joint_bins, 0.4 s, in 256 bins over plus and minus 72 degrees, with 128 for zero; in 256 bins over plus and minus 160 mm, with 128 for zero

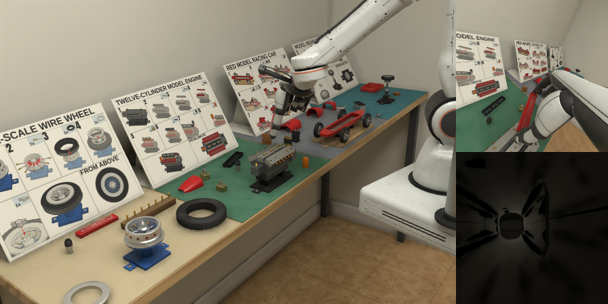R joints -37 -4 135 -85 58 124, 533 149 173, 37 9 -93, 65 -74 19, 80, tips 21 -3 177, 21 132 179, 9 64 89, -15 61 79, -31 59 72. Torso joints 527. Base. Camera -488 1078 641, 75 -54 -38, -60 -80 -5

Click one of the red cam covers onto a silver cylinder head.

108 127 131 136 153 153 120 128 128 128 128 128 128 128 128 128 128 128 128 128 128 128 128 128 128 128
